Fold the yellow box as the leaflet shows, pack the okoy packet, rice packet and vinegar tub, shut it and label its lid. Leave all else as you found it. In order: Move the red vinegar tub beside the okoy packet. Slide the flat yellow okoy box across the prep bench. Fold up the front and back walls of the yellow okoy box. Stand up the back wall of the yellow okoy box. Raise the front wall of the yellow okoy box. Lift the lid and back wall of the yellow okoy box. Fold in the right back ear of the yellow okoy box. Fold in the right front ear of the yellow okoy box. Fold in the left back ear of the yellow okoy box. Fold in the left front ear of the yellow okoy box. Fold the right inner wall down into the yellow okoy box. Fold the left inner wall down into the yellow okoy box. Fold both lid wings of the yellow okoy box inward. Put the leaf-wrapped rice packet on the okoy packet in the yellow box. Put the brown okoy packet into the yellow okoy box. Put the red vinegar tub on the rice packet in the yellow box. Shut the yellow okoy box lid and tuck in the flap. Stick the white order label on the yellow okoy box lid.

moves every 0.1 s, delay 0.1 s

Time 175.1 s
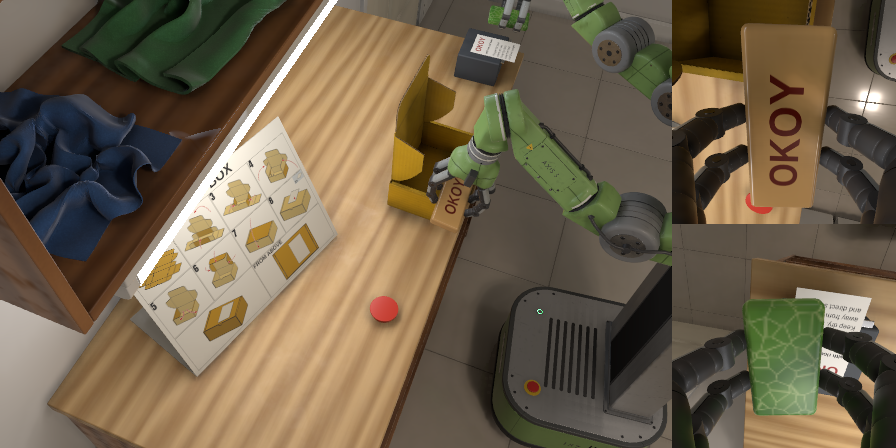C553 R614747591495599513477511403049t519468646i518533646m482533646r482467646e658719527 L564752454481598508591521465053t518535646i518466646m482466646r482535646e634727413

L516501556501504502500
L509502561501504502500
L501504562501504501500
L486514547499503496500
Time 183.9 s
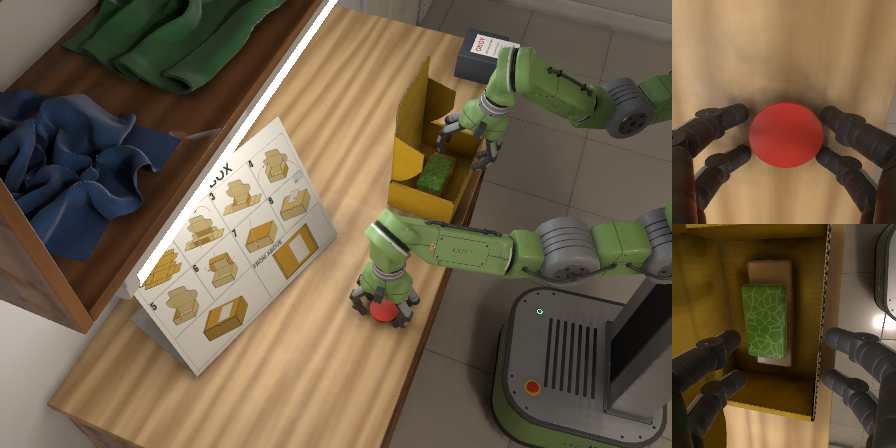C553 R571753482478597510588524460062t519461647i518539646m482539646r482460647e651729489 L526780402500600500591500458048t518532646i518468646m482468646r482532646e602729401

Lt500497500i500505500m500505500r500495500
Lt500494499i500511498m500510498r500490498
Lt500490497i500515496m500514496r500486496
Lt500492498i500511497m500511497r500489497
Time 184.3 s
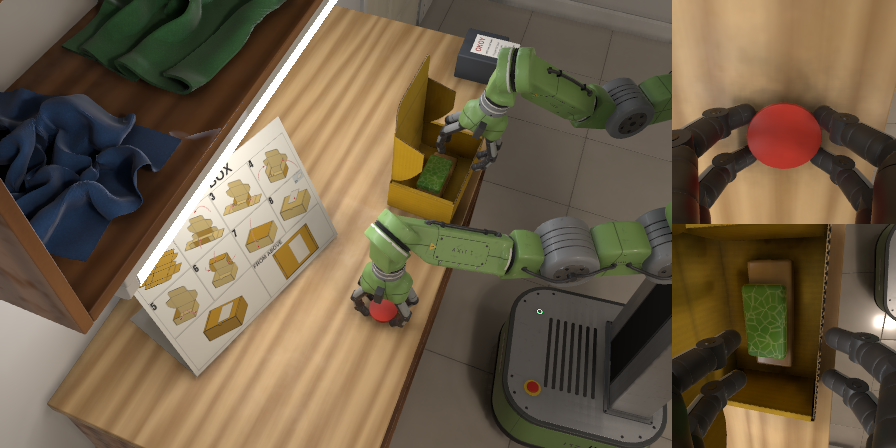C553 R571753482478597510588524460062t519461647i518539646m482539646r482460647e651729489 L526780402500600500591500458041t518529646i518472646m482473646r482528646e602730401

Lt500496499i500507499m500506499r500493499
Lt500498499i500504499m500503499r500496499
L501498500t500499500i500503500m500501500r500498500
L501491500t500499500i500502500m500501500r500499500
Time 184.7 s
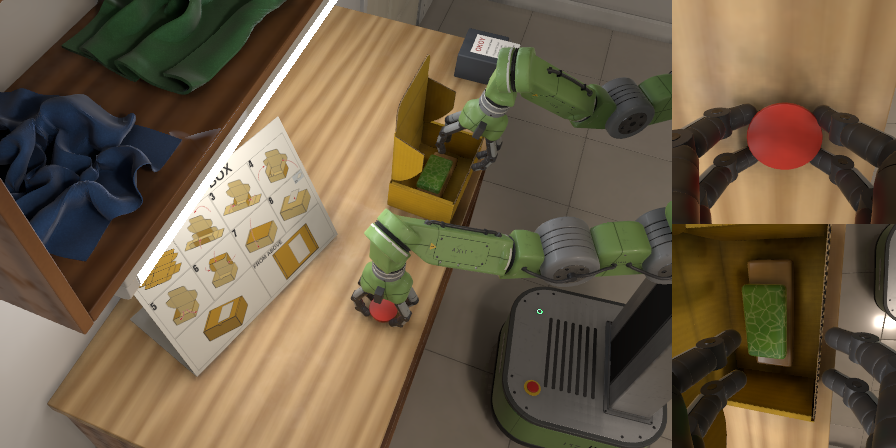C553 R571753482478597510588524460062t519461647i518539646m482539646r482460647e651729489 L526780401500600500591500458042t519529646i518472646m482473646r482528646e602729401

L502481501t500497499i500505499m500503499r500496499
L505466504t500496499m500504499r500495499
L508456508
L513455515501500503500i500506498m500505499r500495499
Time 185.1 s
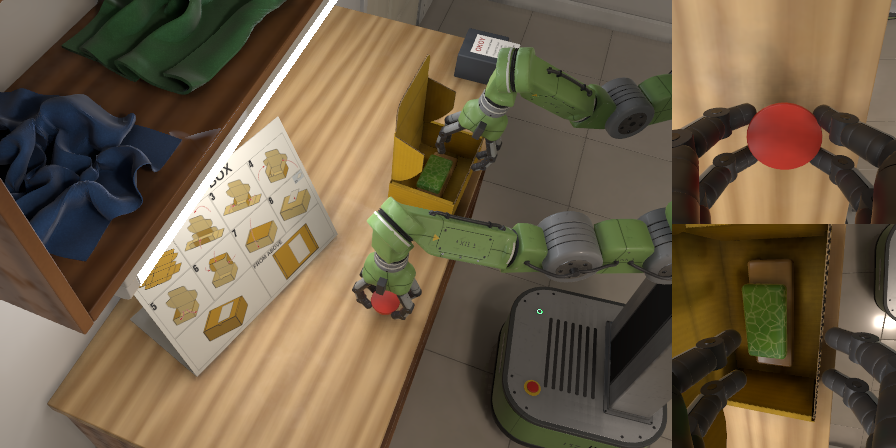C553 R571753482478597510588524460062t519461647i518539646m482539646r482460647e651729489 L527768403499600500591501459041t519529646i518471646m482473646r482528646e603723402

L518460523503500505500e518488506
L524467533504500507500i500506499m500504499e526497509
L526474537504500508500e528502510
L518486527503500505500
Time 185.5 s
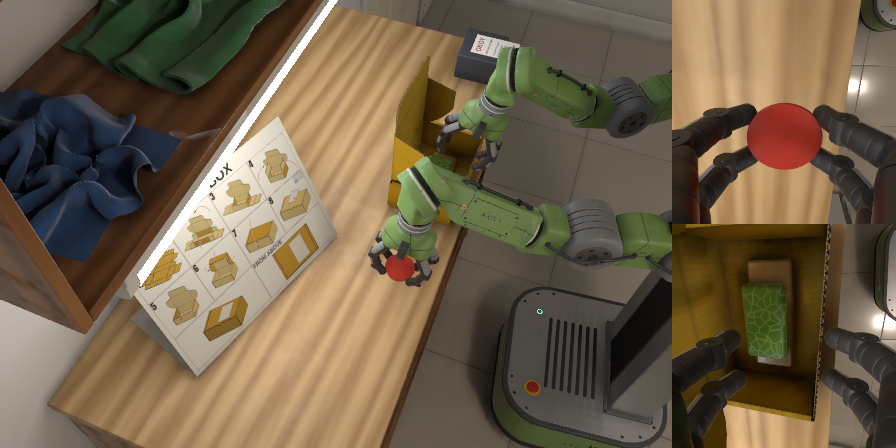C553 R571753482478597510588524460062t519461647i518539646m482539646r482460647e651729489 L535754415489599504590512459041t519529646i518472646m482473646r482528646e613721405

L508494511
L501499502
hold
hold
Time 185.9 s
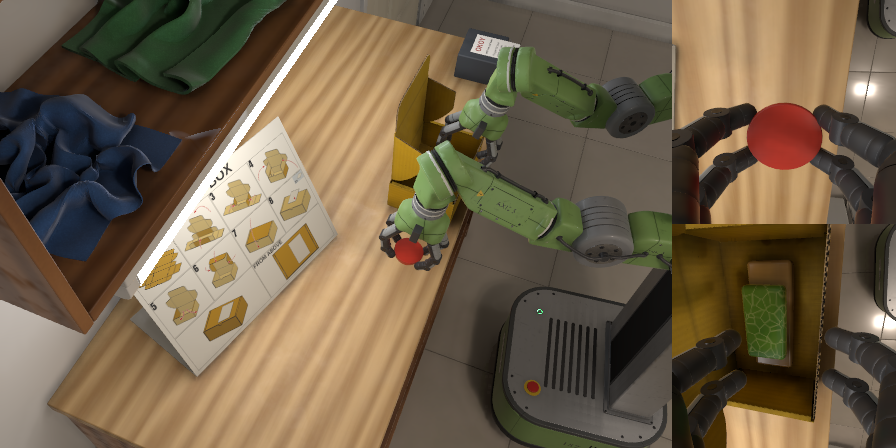C553 R570753482478597510588524460062t519461647i518539646m482539646r482460647e651729489 L536753417488599506590513459041t519529646i518472646m482473646r482528646e615721405

hold
R511499519499497503500 L521497518501500501500
R519499538498494505500 L539496535501500502500
R525498547497493507500 L547496544501500503500
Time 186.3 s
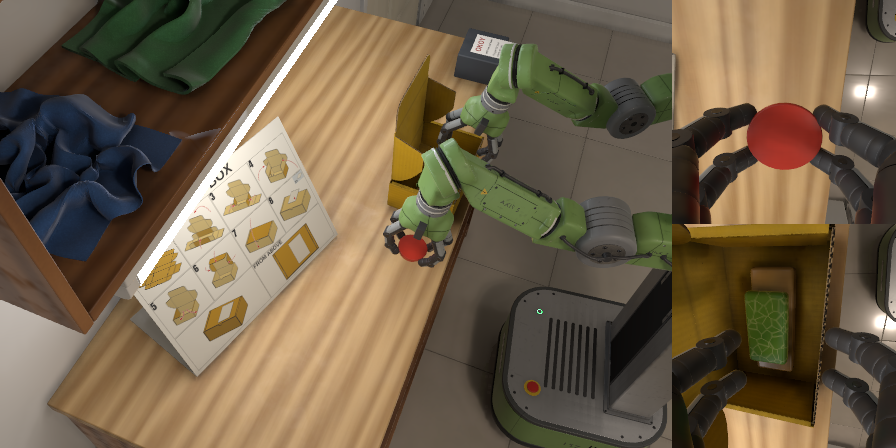C553 R574753489474596508589527463062t519461647i518539646m482539646r482460647e656732493 L544753424486599507590515459041t519529646i518472646m482473646r482528646e622722407

R525497547496493507500 L543496547
R521497547496491508500 L535498549501501501500
R517497547496489510500 L527500551501501501500
R514497547495488511500 L523501552501500501500
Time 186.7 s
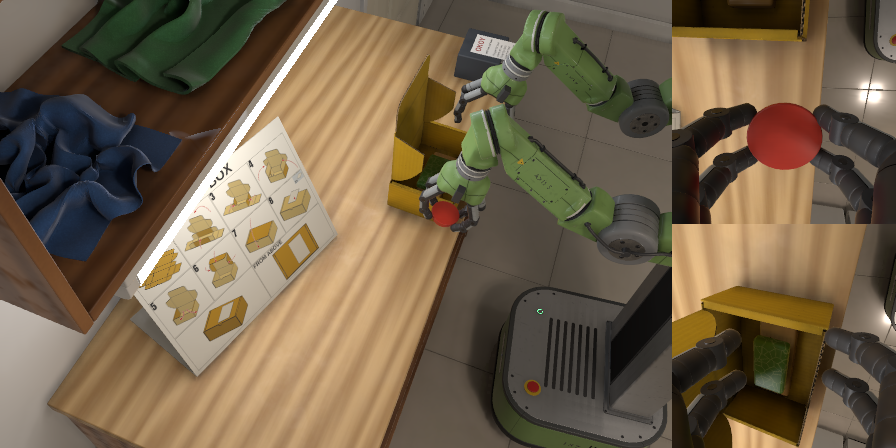C553 R583752508461592497589536473062t519461647i518539646m482539646r482460647e668739498 L559752444483598507589519458041t519529646i518472646m482473646r482528646e631727411

R512495546493491510500t500497500i500503501m500503501r500498500 L521501554502500502500
R503493537486505506500t500492500i500509501m500509501r500492500 L518501557
R494493525479521500500t500487500i500514500m500514500r500487500 L514501558502500502500
R488492518474528495500t500484500i500517500m500517500r500483500 L509502560502500502500
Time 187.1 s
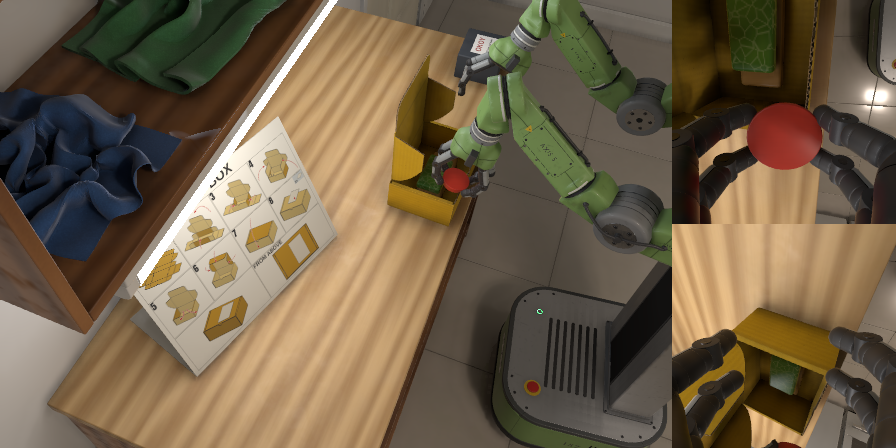C553 R583749523452586482584538460078t519453647i518547647m482547647r482453647e668738503 L566752468480598509589521459041t519529646i518472646m482473646r482528646e632726419

R487493516473530493500t500483500i500518500m500518500r500482500e485488515 L502505558
R487493515473530493500t500488500e484492517 L488518544498501494500
R487493514472529492500i500507499m500507499r500493499e484494517 L476531526495501487500
R487492513472528490500 L479534510495500486500
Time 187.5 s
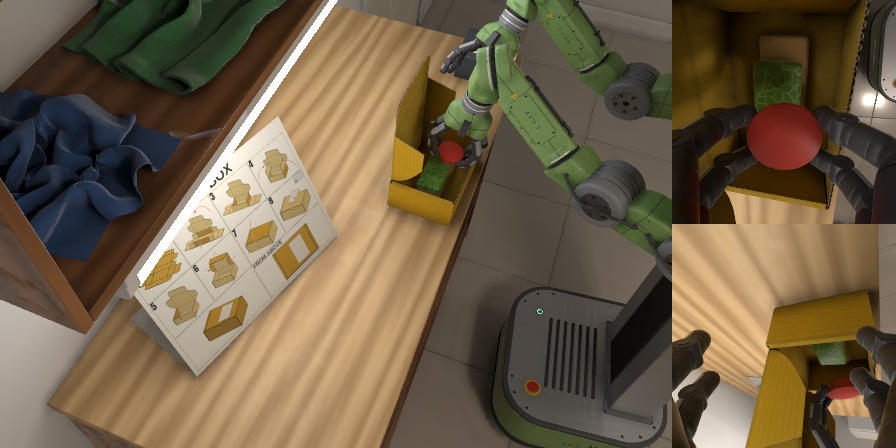C553 R578746530451581468560505420112t519436647i518564647m482564647r482436647e662734510 L562760486489599505590512458041t519529646i518472646m482473646r482528646e622722432

R487494512472527488500e485490518 L490532501496500489500i501505499m501503500r501496499
R488493511473527487500 L498522497498500494500
R489492510472526486500 L501512497499500497500t499498500i501504500m501502500r501497500
R489492509472526485500e487486517 L502505498t500499500i500501500m500501500r500499500
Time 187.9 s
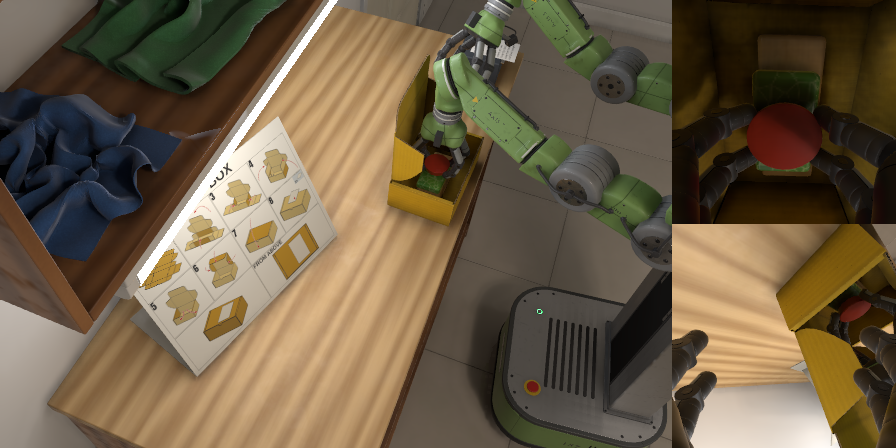C553 R572744535451575455522461411114t519435647i518565646m482565646r482435646e656728517 L560770487500600500591500458041t519529646i518471646m482472646r482528646e616722436

R489494509472525484500e486491517 L501502499t500501500i500499500m500500499r500501500
R488495508473524482500 Lt500501500m500499500r500501500
R488495508473523481500 Lt500502500i500498500m500498500r500502500
R489494507473522480500 Lt500503500i500498500m500497500r500503500
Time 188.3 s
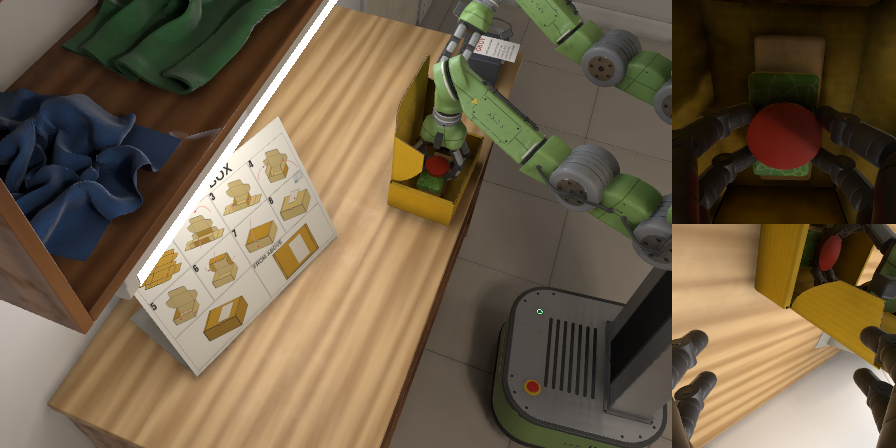C553 R567742539452567443479428434114t519435647i518565646m482565646r482435646e651722524 L560771487500600500591500458045t519530646i518470646m482471646r482529646e616722436

R490494505473521479500 L501496498501500501500t500506500i500494500m500493500r500506500
R490494504473521478500 L503482497503500505500t500511500i500489500m500488500r500511500
R491495504473520477500 L508467495504500509500t500510500i500488500m500488500r500512500
R492495504473518475500 L524459489506500514500t500507500
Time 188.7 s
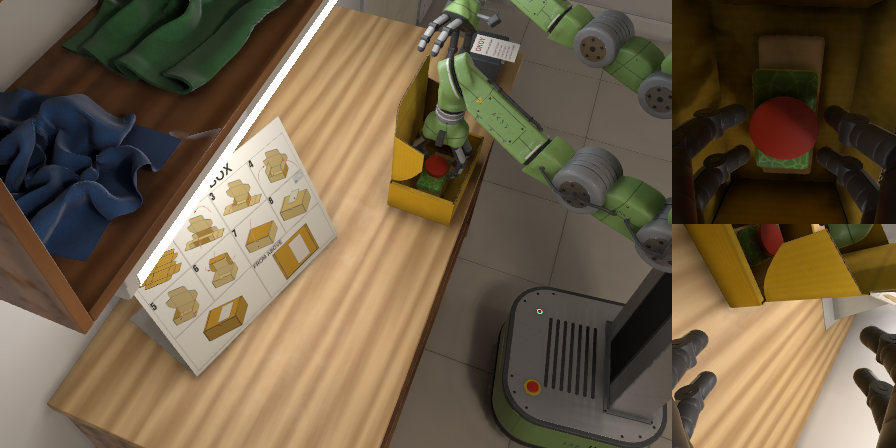C553 R562740541454557432440423477114t519435647i518565646m482565646r482435646e646714530 L561764487493600503590507458065t519541646i518460647m482461646r482539646e620722433

R492495503474517475500 L535460483509499516500t500496500i500504500m500504500r500496500
R492495501474516474500e492489508 L526471486519493513500i500505500m500505500r500495500e530541472
R492496499475516473500e493496507 L508483493528488508500i500505500m500505500r500495500e516548475
R490497499475514471500 L496491498534486504500t500495500i500505500m500505500r500495500
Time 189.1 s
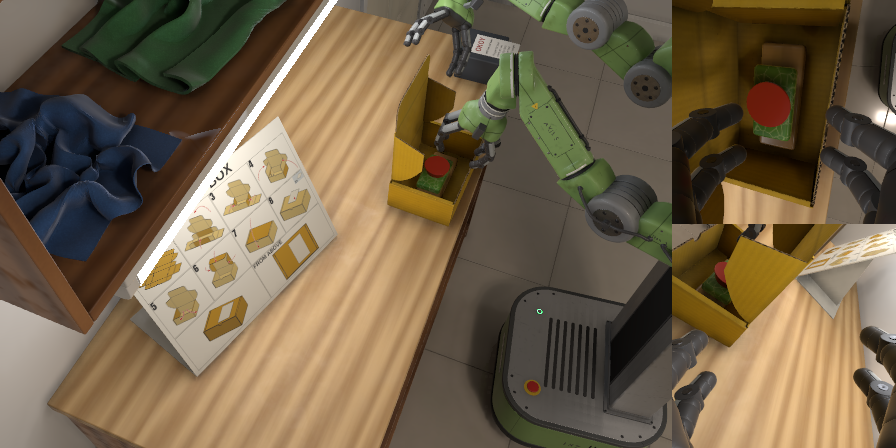C553 R559738542456546423415451520114t519435647i518565646m482565646r482435646e641709535 L570752483473593526590534472059t519537646i518462647m482463646r482538646e633735421

R489496499474512470500 L493491500536486502500t500495500i500505500m500505500r500495500
R492498498475511470500 L494493500536488499500t500495500i500505500m500505500r500495500
R494497497476511470500 L495492500536490498500t500495500i500505500m500505500r500495500
R495496495476510469500 L495492500537491497500t500496500i500505500m500505500r500495500
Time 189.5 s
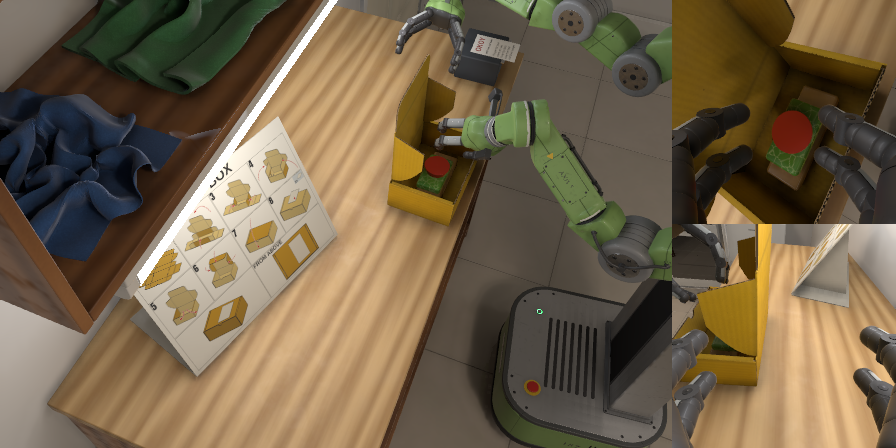C553 R555736541460534415410503543114t519435647i518565646m482565646r482435646e635709541 L566747485466569563592539508048t519531646i518468647m482468646r482532646e642746409

R494496494476508468500 L495492500538492495500t500496500i500505500m500505500r500495500
R493496493477507467500 L494492500538495494500t500496500i500505500m500505500r500495500
R493497493478506466500 L493493500538497493500t500496500i500505500m500504500r500495500
R493498492478504466500 L493494501538499492500t500496500i500505500m500504500r500495500
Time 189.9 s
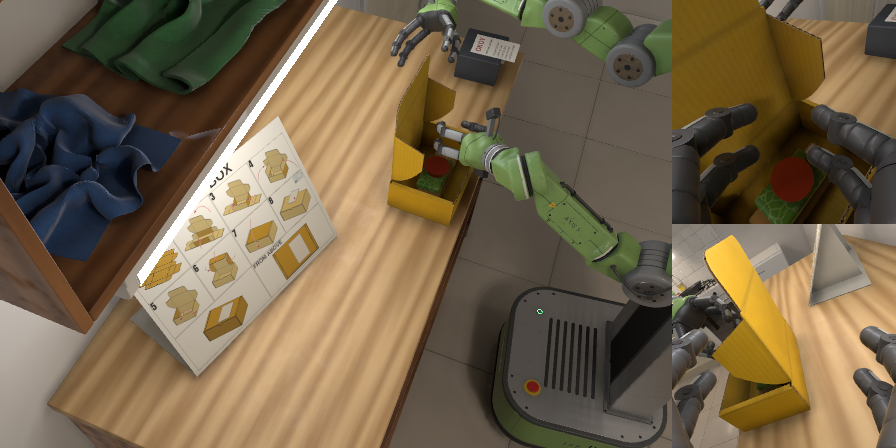C553 R552735539465522409429558541114t519435647i518565646m482565646r482435646e630708544 L564743486464532588593519531037t519526646i518474647m482474646r482526646e651753402

R493498491478503466500 L494494501536500491500t500496500i500505500m500504500r500495500
R494497490479502465500 L495496499523501494500t500496500i500505500m500504500r500495500
R494497490479500465500 L498499498510500498500t500496500i500505500m500504500r500495500
R494497489480499465500 Lt500496500i500505500m500504500r500495500
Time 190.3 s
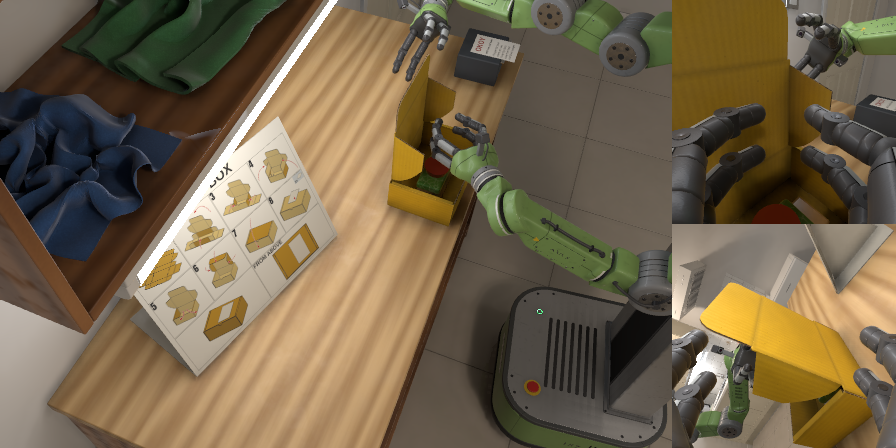C553 R549734535471508405469594517114t519435647i518565646m482565646r482435646e623707546 L562740486466504594594500534026t519521646i518480647m482479646r482520646e653757401

R494498489482498467500 Lt500496500i500505500m500504500r500495500
R497498492489499478500e497526496 Lt500496500i500505500m500504500r500495500e499499500
Re504529494 Lt500496500i500505500m500504500r500495500
L501500499t500496500i500505500m500504500r500495500
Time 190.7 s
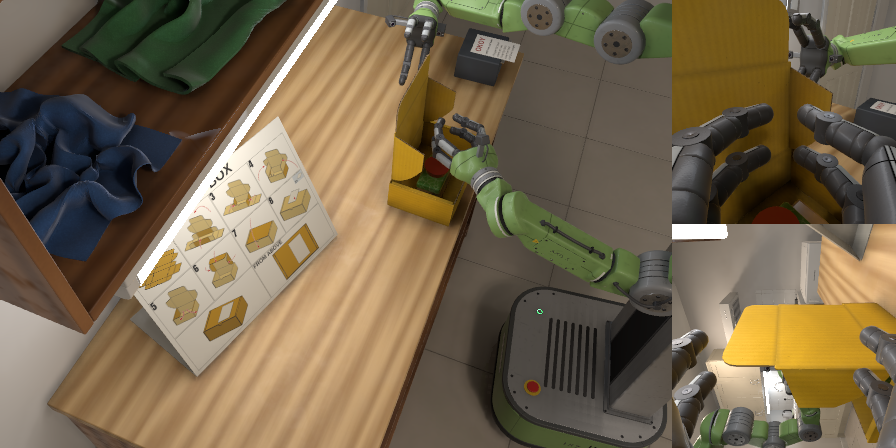C553 R547734532474500404501600500114t519435647i518565646m482565646r482435646e621713545 L562740486466504594594500534014t519516646i518485647m482483646r482514647e654757401

R502497499500500501500 Lt500496500i500505500m500504500r500495500
Lt500496500i500505500m500504500r500495500
Lt500496500i500505500m500504500r500495500
Lt500496500i500506500m500504500r500495500
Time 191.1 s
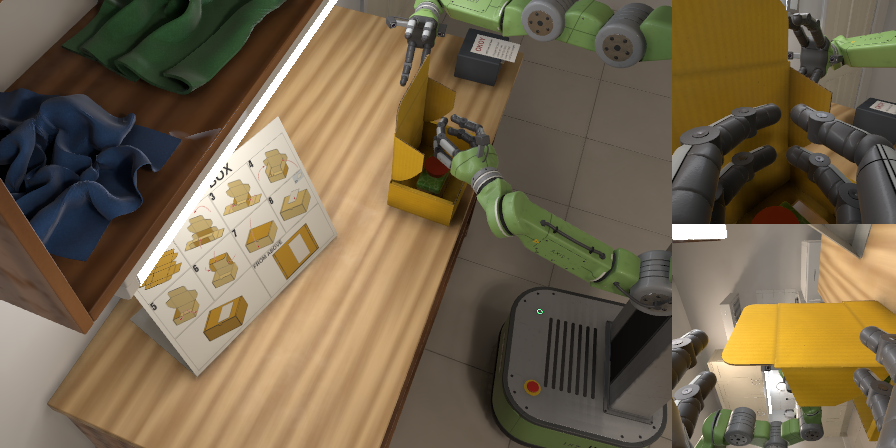C553 R547733533474500403501600500114t519435647i518565646m482565646r482435646e621712546 L562740487466503594594500534004t519511646i518491647m482488646r482509647e654757401

R501499498 Lt500496500m500504500r500495500
L500500498t500496500m500504500r500497500
L500500497t500496500m500505500
Lm500505500
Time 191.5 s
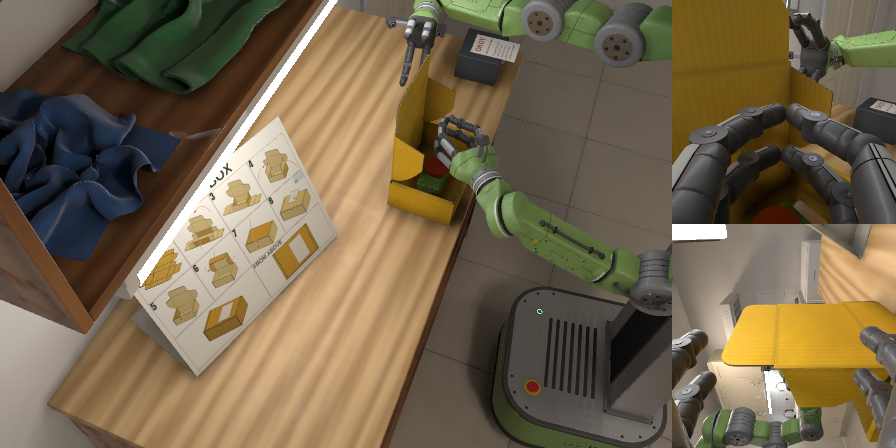C553 R547733533474500403500600500114t519435647i518565646m482565646r482435646e621712546 L562741486466504594594500534000t519507647i518494648m482491647r482505647e654757401

Lt500497498i500507497m500505498r500494497
Lt500496498i500508497m500506497r500493497
hold
R499499491 L497499511i500507497
R494499479500501500500 L490500532500501500500
R490499470e505523479 L486500543
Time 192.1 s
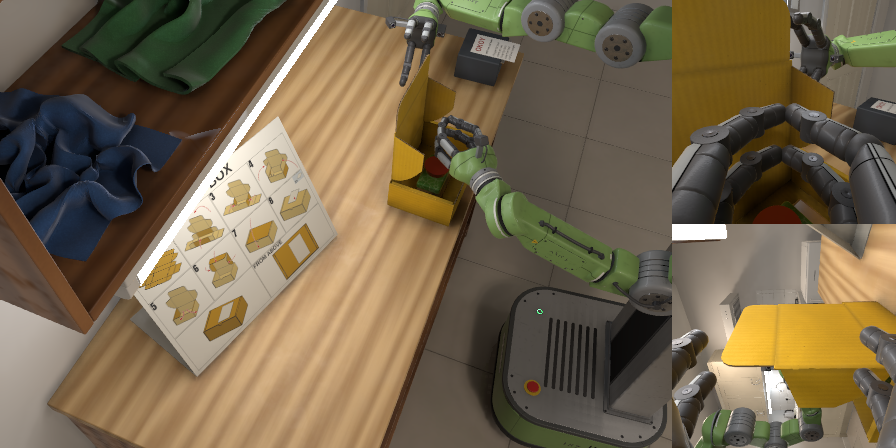C553 R546733530474500404500600500114t519435647i518565646m482565646r482435646e621715543 L561740490466503594594500534000t519507647i518495647m482493647r482505647e650757403

R489500467499502499500 L486500539
R489499467 L490500528i500506497m500505498
R490499467 L494500519
R495498473500501500500 L497500511t500496498r500494497
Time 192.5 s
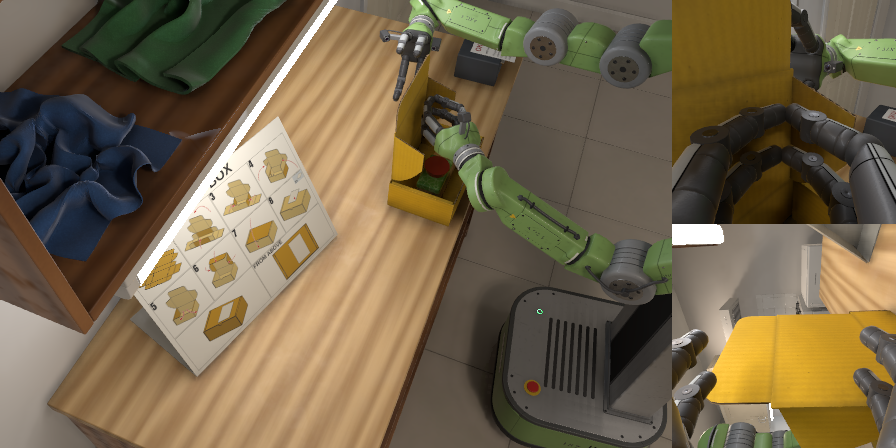C553 R541733517472500404502600499114t519435647i518565646m482565646r482435646e622723534 L555741505467503594594500533000t519507647i518495647m482493647r482505647e641756408

R504499483 L500500505r500495497
R510499491 Lt500497498m500504497
R512499494500498502500 Li500505498m500504498
R511498495502497505500 L500499499i500505497r500495498
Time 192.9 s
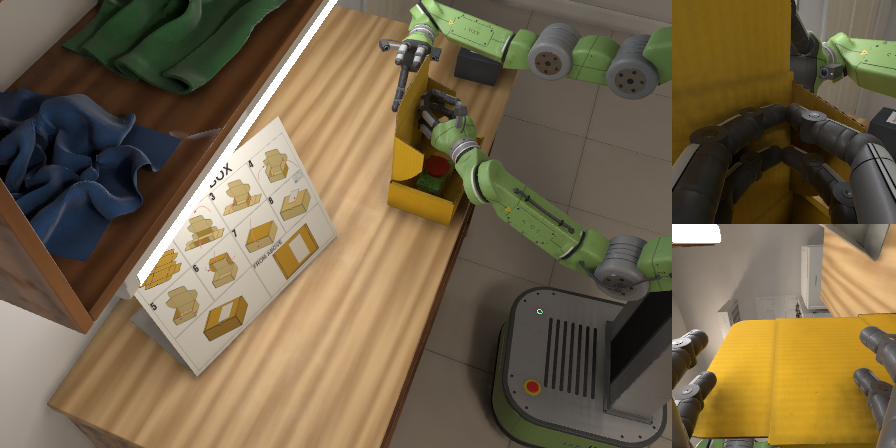C553 R542733511471500404502600500114t519435647i518565646m482565646r482435646e626728530 L555741507467504594594500533000t519507646i518495647m482492646r482505646e640756409

R509496495504498509500 L498499500
R508497495505499511500 L496499501
R508498495505500512500 L496499501i500504498
R509500495506500512500m500499501 Lt500497499m500502499r500495498
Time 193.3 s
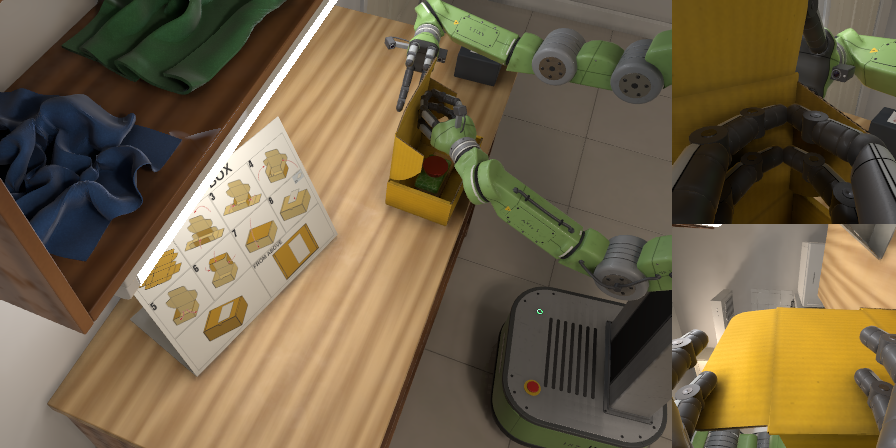C553 R545732510473502404489599505114t519435647i518565646m482566646r482436647e628730529 L554741507466504594594500534000t519508646i518496646m482494646r482506647e640756409

R510501494506499512500 L498499501i500502499
R510504494505499512500m500499501 Lt500496498
R510507494505499512500r500498500 Li500500499
R509512494505499512500m500499500 Lt500496498
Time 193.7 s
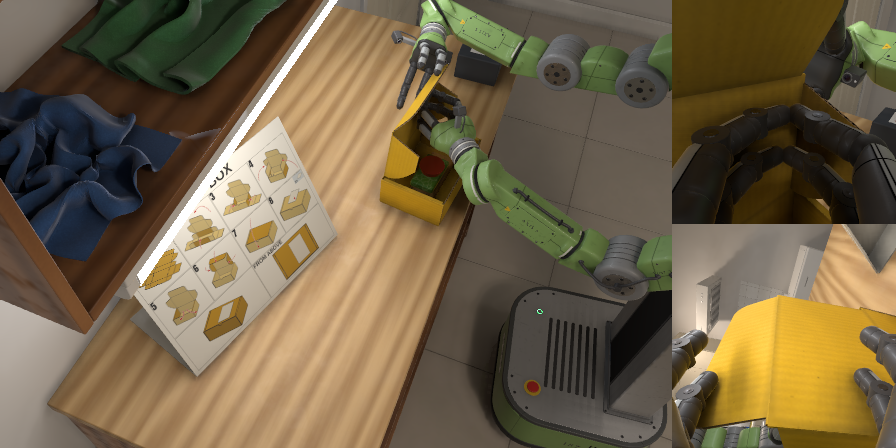C553 R548732508472506404472595514114t519435647i518565646m482564647r482436647e631733527 L554741507466503594594500534000t519510647i518498646m482493646r482506647e640756409

R509517494505499511500r500498500 Lm500502498
R509520494504500509500 Lt500496498r500496497
R508522495503500507500m500502500r500501500 Lt500497498
R506519496502499504500 Li500499499m500501499r500496498
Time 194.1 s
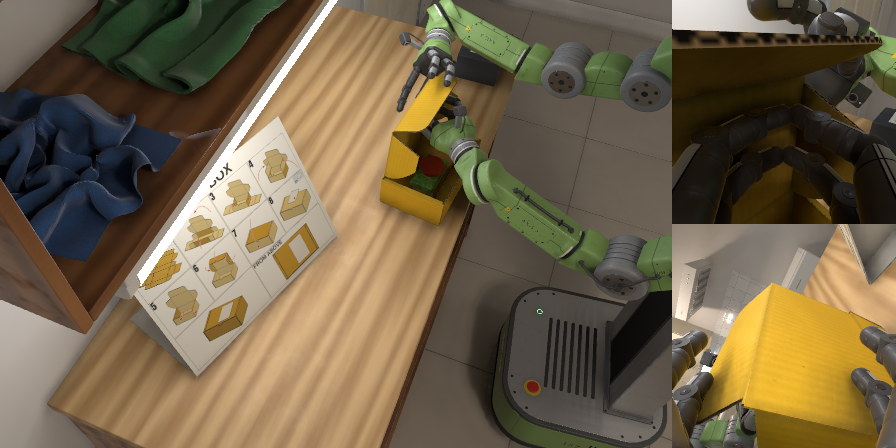C553 R551738507470508405457588521114t519435647i518565646m482564647r482431646e634737525 L554741507466503594594500534000t519510646i518498645m482494645r482506646e640756409

R504512497r500504501
Rr500505501 Li500499500
Rm500499500r500506501
Rr500506502
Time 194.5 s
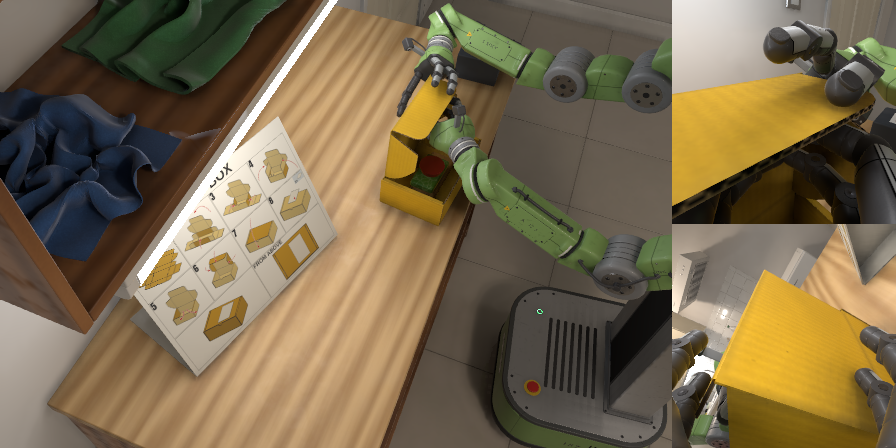C553 R551741507471509405453586522114t519435647i518565646m482566647r482432646e635738525 L554741507466504594594500534000t519509646i518497645m482494645r482506646e639756409

Rm500498500r500506502
Rr500507502
L501499494500502500500
L505500483500504500500m500500499r500496498
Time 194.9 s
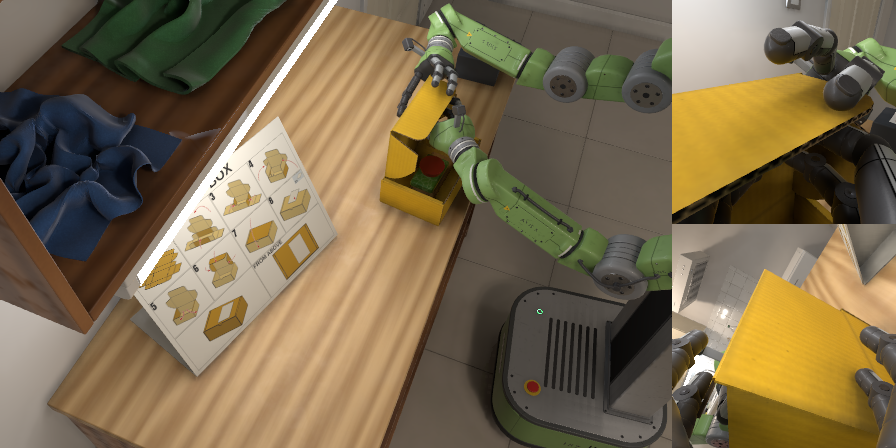C553 R551741507471509405453586522114t519435647i518565646m482566646r482433646e635738525 L554741507466504594594500534000t519509646i518496645m482494645r482506646e640756409

Rm500498501r500507502 L508500474501505500500m500501499
Rm500498501 L511500470501505500500
Rr500508502 L511501466500509500500i500502499r500497499
L511502459500516500500t500505501i500496501m500495501r500504501
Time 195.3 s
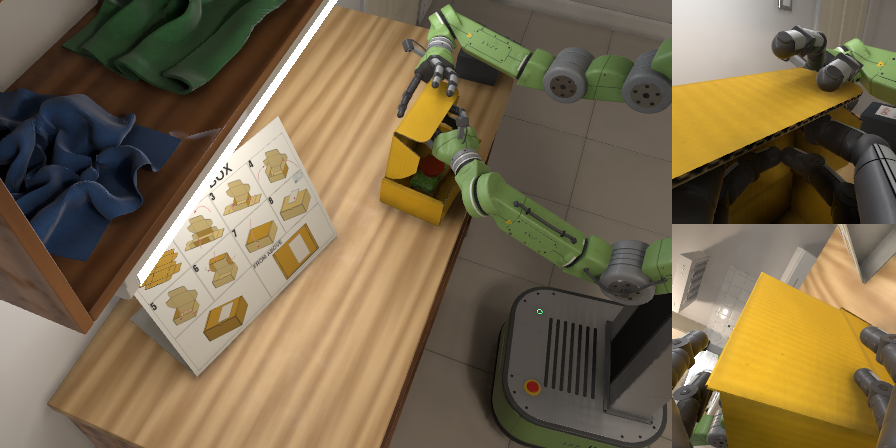C553 R551741507471509405454586522114t519435647i518565646m482566646r482433646e635738525 L557741497473504596596500527000t519509645i518495646m482492645r482505645e643757405

R500502499500502499500t500501500i500498501r500503501 L512502452500520500500t500502501i500497501m500498501r500502501
R498501500500507500500t500510502i500484503m500483503r500516503 L513501450500520500500i500498501m500499501
R498499500500508501500t500521502i500468502m500468502r500533503 L515497450500518500500i500501501
R499498499501505502500t500532500i500451496m500451497r500553499 L517493451500516500500t500498500m500502500r500499500
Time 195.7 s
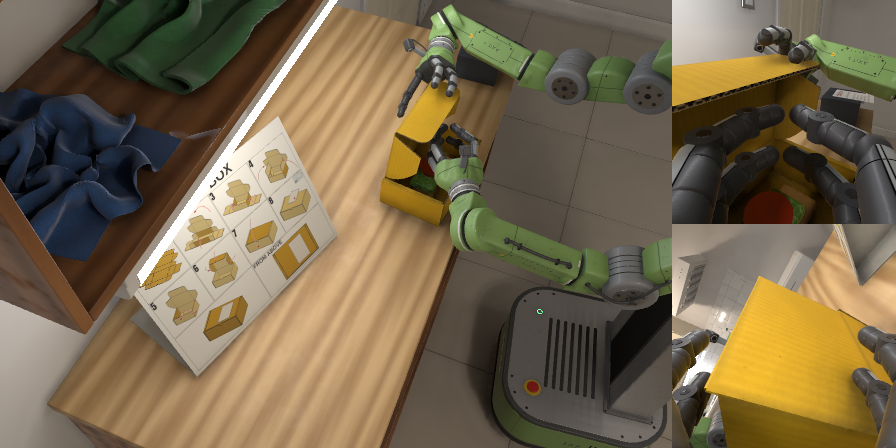C553 R551741507465509407455586525099t519441648i518556648m482558648r482436647e638740524 L563742478498504600600499502003t519511646i518492647m482489646r482507646e638756403

R500498499i500463495m500459496r500546497 L514481460500512501500t500497500i500502500m500502500
R500498499501500501500t500515499i500478496m500469495r500535495 L507463475m500503500r500502500
R500499499t500504500i500501501m500486498r500507499 L500449491t500507500i500490499m500493500r500510500
R500499499500500501500t500515495i500499497m500484494r500505496 L494442503499500500500t500513500i500485499m500487500r500515500
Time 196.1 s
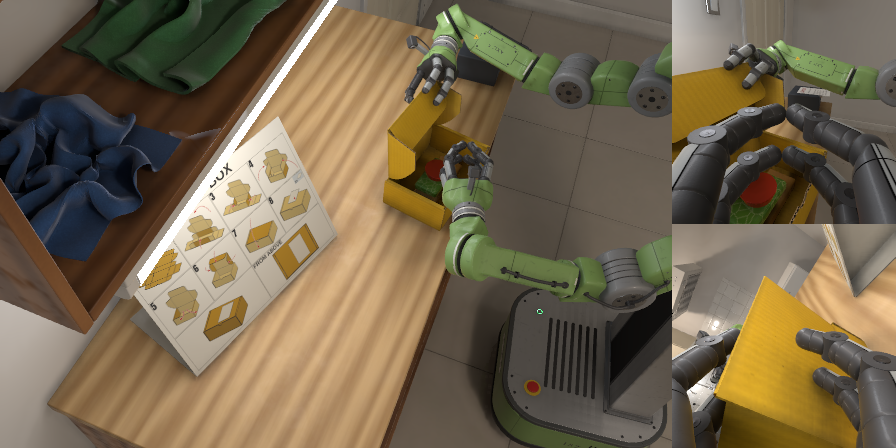C553 R550740507463509408453584528034t519464649i518514645m482528648r482475648e638741523 L567732464510504599599500490000t519509646i518493647m482491646r482508646e633752401

R499498499501500501500t500507498i500499498m500493497r500502498 L486452511498497500500t500517500i500481500m500483500r500517500
R499497499501500501500t500498500i500498499m500501500r500501500 L478473519498495500500t500517500i500481500m500482500r500518500
R500497499501500501500t500506500i500491501m500492502r500510502 L469490526498494500500t500516500i500482500m500483500r500517500
R500496499501500502500t500505500i500492501m500492502r500511501 L459496534497494500500i500488500
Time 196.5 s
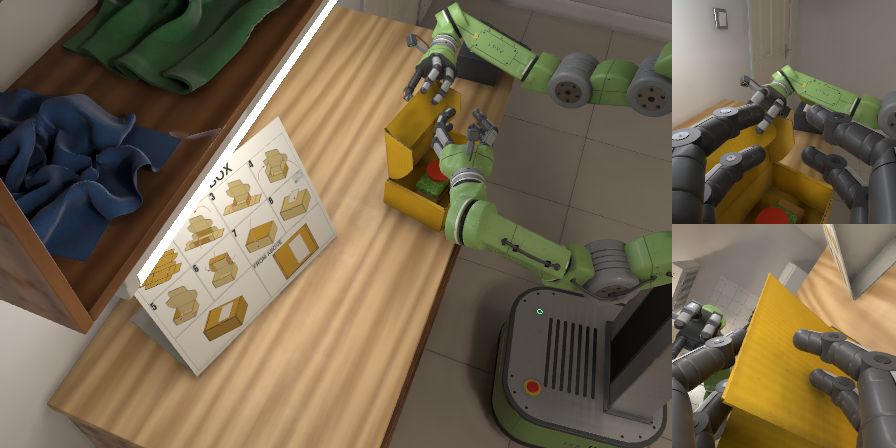C553 R550739507463510408451582529032t519466648i518514644m482530647r482471648e638740523 L560716470506507600600500494041t519529646i518472647m482472646r482528646e623747403

R499496498501500502500r500511500 L454498537497493500500
R499496498501500502500t500502500i500498500m500492499r500508499 L454500538497493500500
R500496499501500502500t500495501i500506500m500496498r500502498 L457505536497492500500
Rt500488501i500512500m500502497r500495497 L459510534497492501500
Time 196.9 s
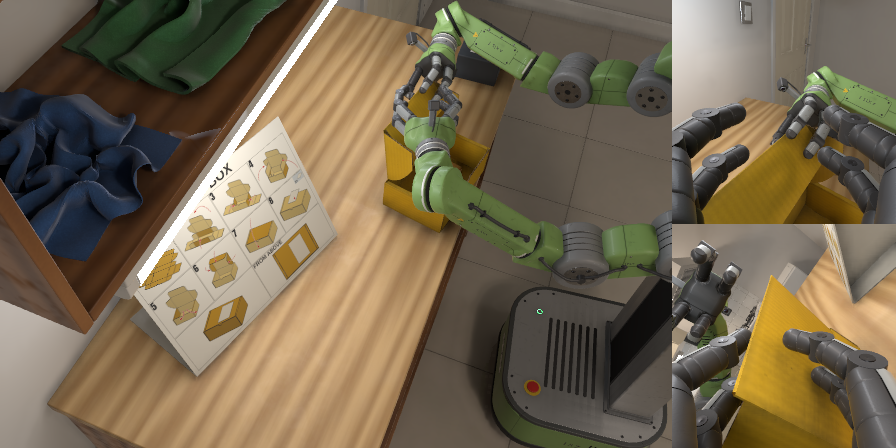C553 R549738506462511408449580530021t519470648i518507644m482530650r482475650e638740523 L541715486499511599600499501058t519537646i518463647m482464646r482536646e609740410

Rt500490501m500504497r500493497 L469511525497494501500
Rt500496501m500504498 L484506512
Rt500502500
Rt500504500 L501501499500498500500
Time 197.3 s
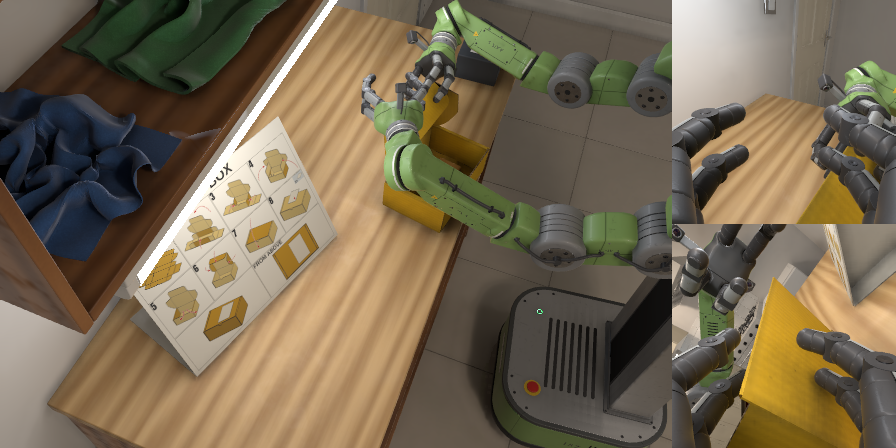C553 R549737506462511408448580530042t519460649i518518644m482534647r482465647e638740523 L530718494493514599600500507058t519537646i518463647m482464646r482537646e604737414

Rt500504499m500500501r500505499
Rt500504499r500506499 L501500500
Rt500504499r500507499
Rt500504499r500508499
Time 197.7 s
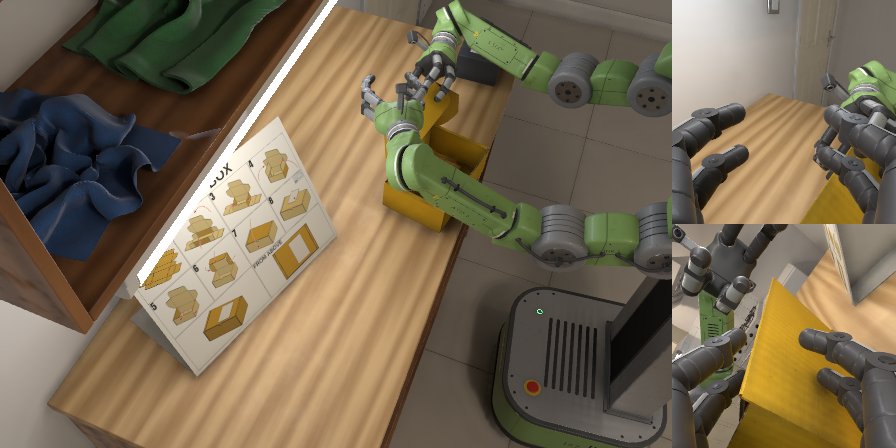C553 R549737506462511408448580530037t519466648i518519644m482534648r482465647e638740523 L530719494492514599600500508058t519537646i518463647m482464646r482537646e605738414

Rt500505499
Rt500505499r500509499
Rt500505499
Rt500504499r500509499
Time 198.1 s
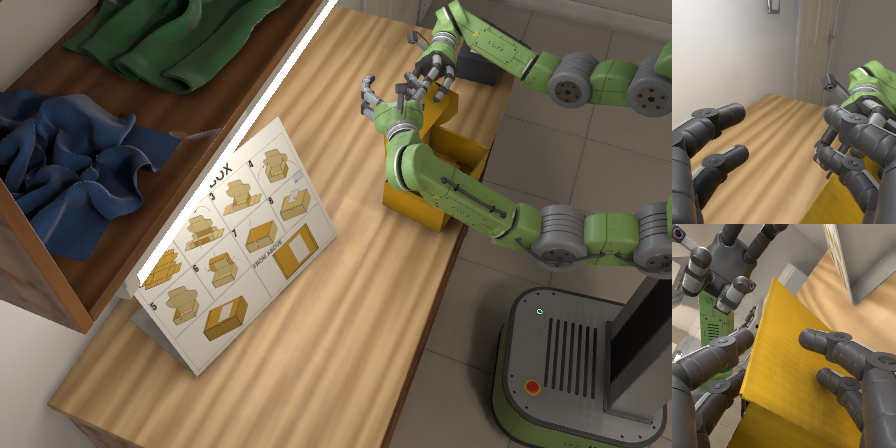C553 R549737506462511408448580530031t519472647i518519644m482534648r482467647e638740523 L530719494492514599600500508058t519537646i518463647m482464646r482537646e605738414

Rr500509500
Rt500503500
hold
Rt500503500
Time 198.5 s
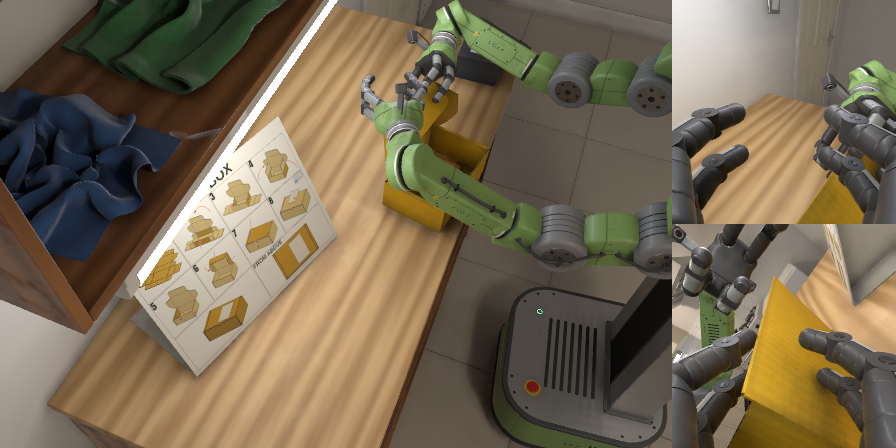C553 R549737506462510408448580530029t519474647i518519644m482535648r482470648e638740523 L530719494492514599600500508058t519537646i518463647m482464646r482537646e605738414

R501500499
Rt500503499
Rm500499500
Rr500505499
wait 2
Rr500504499
Rm500498500
hold
Rr500503499
hold
Rt500503499
hold
R501501499499500500500t500517495i500487500m500483500r500518499
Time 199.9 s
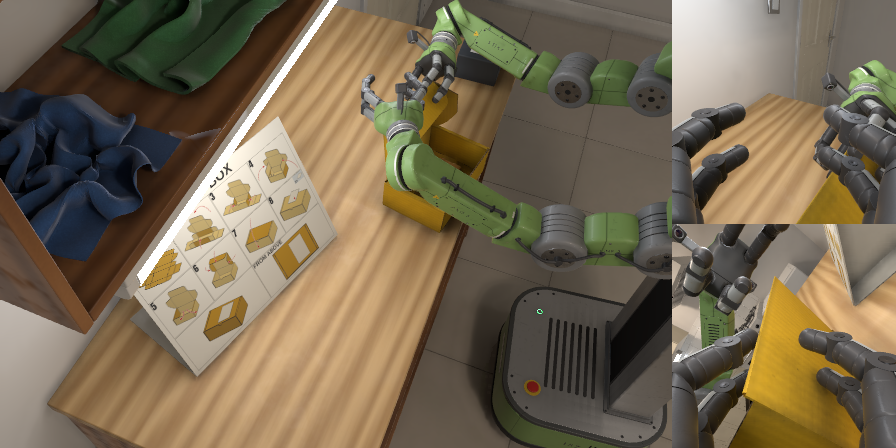C553 R549737506462511408448580530028t519475646i518519644m482534648r482470648e638740523 L530719494492514599600500508058t519537646i518463647m482464646r482537646e605738414

R502503498497503497500t500514496i500493500m500486500r500514499 L501500499500501500500
R504505496494507494500t500507498i500501500m500492499r500507499 L501501499500502500500
R506506494492509493500t500497500i500513501m500498498r500495499 L501502499500502500500
R506506493492509493500t499488500i500519501m500504497r500488498 L501502498500502500500
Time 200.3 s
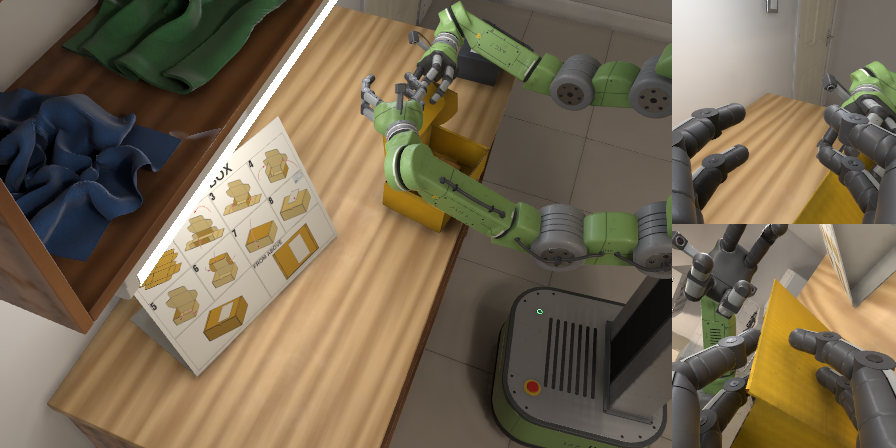C553 R550737506457507410453584529022t519476646i518514645m482533649r482477648e642744520 L530719495494514599600500507058t519537646i518463647m482464646r482537646e604738414

R505504494497504496500t499484500i500521502m500510498r500482498 L501502498500502500500
R504501494502499500500t500484499i500521501m500511498r500482498 L500502498500502500500
R504498495505496503500t500488500m500509499r500486498 L500502499500502500500
R504497496505496503500t500495500i500509500m500504500r500492499 L500502499500502500500
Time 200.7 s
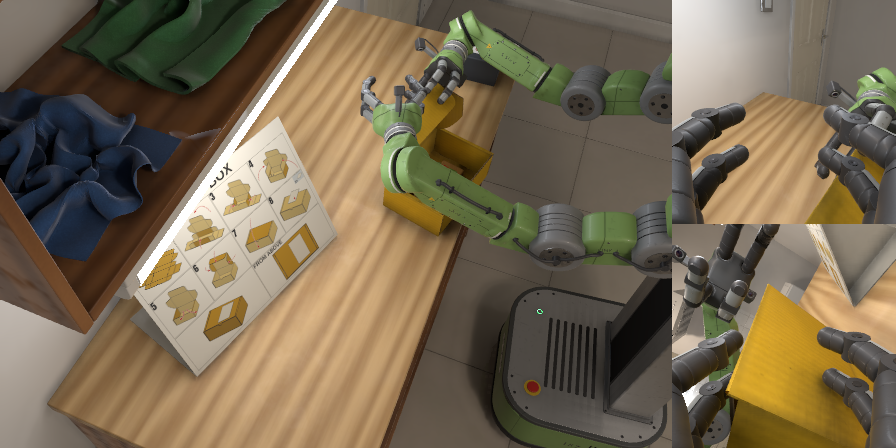C553 R551739504454507412457585529066t518457646i518539647m482543646r482454646e645745519 L530720494496514599600500504058t519537646i518463647m482464646r482537646e603737414

R503498497503497502500
Rt500501500r500501500
R502499499r500504500
Rr500506501
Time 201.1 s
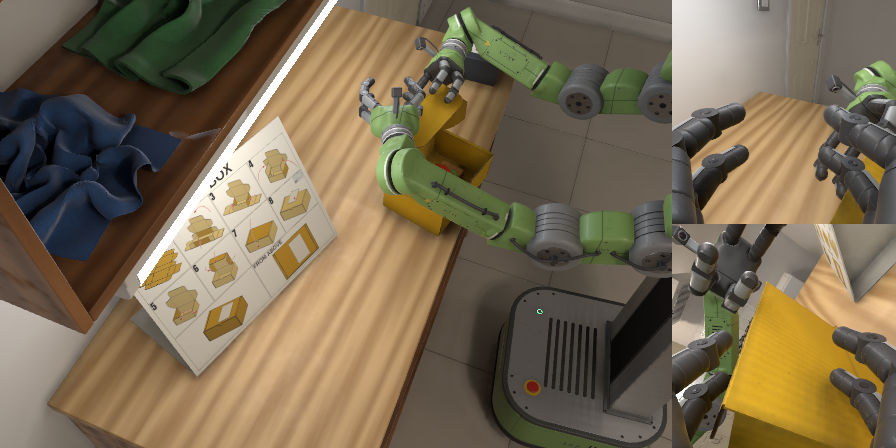C553 R552738503457509410454583531074t518455646i518545647m482545646r482447645e644745519 L530721494498514599600500502058t519537646i518463647m482464646r482537646e602737414

Rr500507501
Rr500507501
R502500499499503499500r500508501 L501503500501502500500
R504500497496508498500r500508501 L500510501501505500500
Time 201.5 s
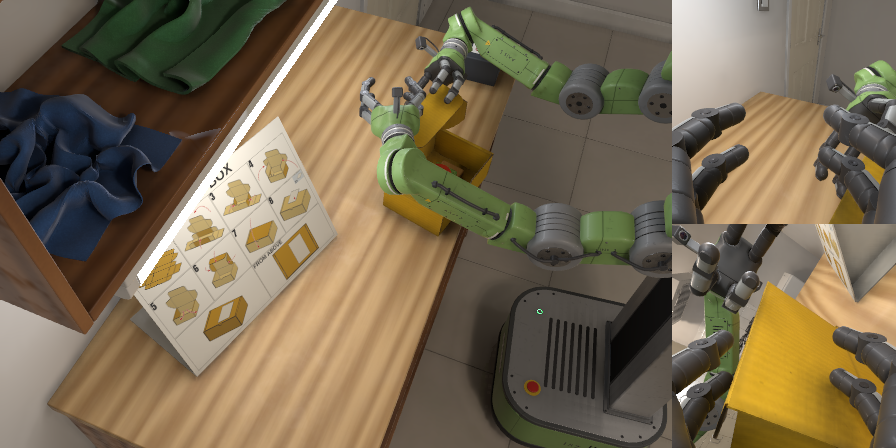C553 R552738503456509411454584531074t518455646i518545647m482545646r482451646e645745518 L530721494498514599600500502058t519537646i518463647m482464646r482537646e602737414

R505500496495509497500r500508501 L500513501500506500500
L501511500
R501500498499502500500r500506500 L501507499
R501500499r500505500 L501506499
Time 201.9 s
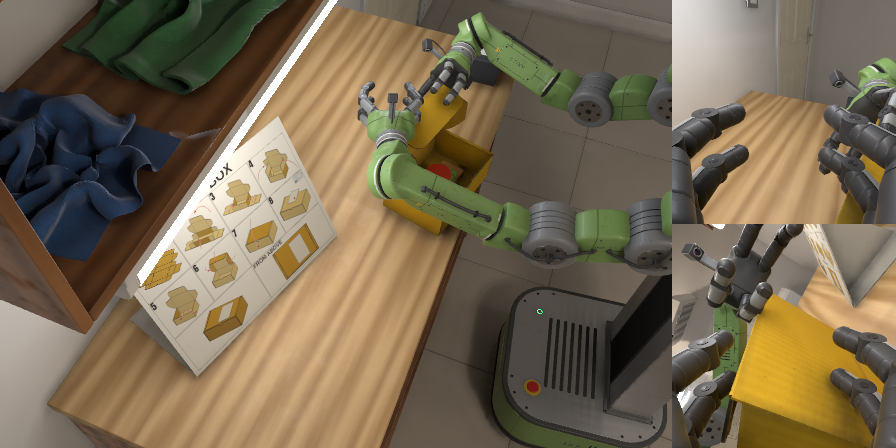C553 R553738502449506414460586531074t518455646i518545647m482546646r482455647e650748515 L530725495504513599600499496058t519537646i518463647m482464646r482537646e600736414

R504500496503499503500m500499500 L505506496
R508500492509497508500 L512506491
R512500489512496511500m500498500r500504500 L517506487r500500501
R513500489512498512500 L517507487
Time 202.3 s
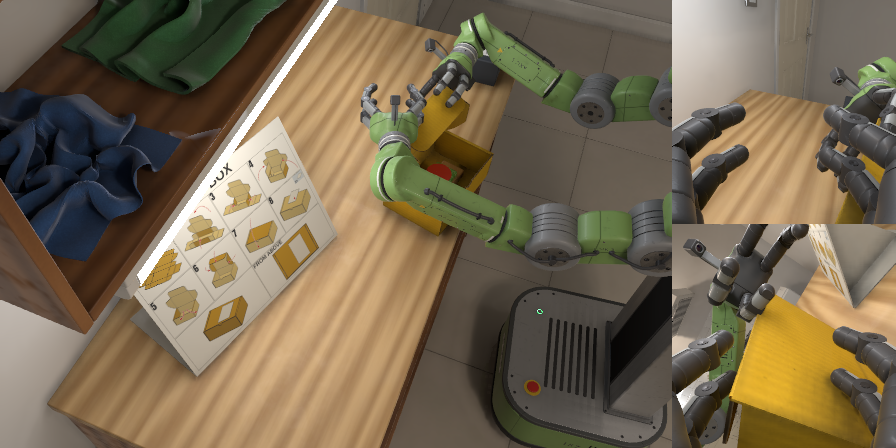C553 R555738500450509414453580536074t518455646i518545647m482546646r482456647e651749514 L533725492504514599600498496058t519537646i518463647m482464646r482537646e604738412

R512500490510499512500 L515508488500500502500
R511501491508499512500r500503500 L514509489
R511503492508500511500 L514509490
R510504492509500511500m500498500r500502500 L514509490
